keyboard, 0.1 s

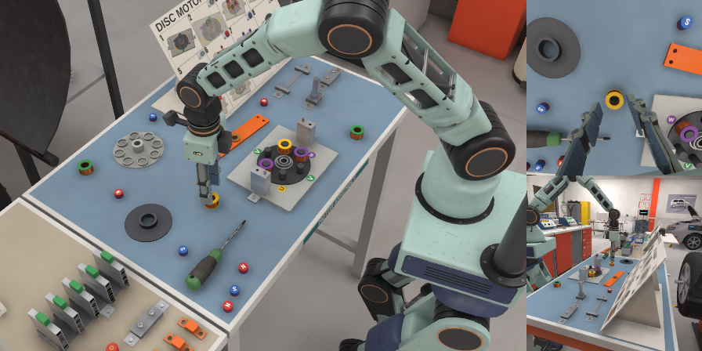R -105 980 843, 1 100 0, 23 0 97, 45. Base. Camera 1039, 1 75 67, 100 -1 0

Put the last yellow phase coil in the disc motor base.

> f5 w1
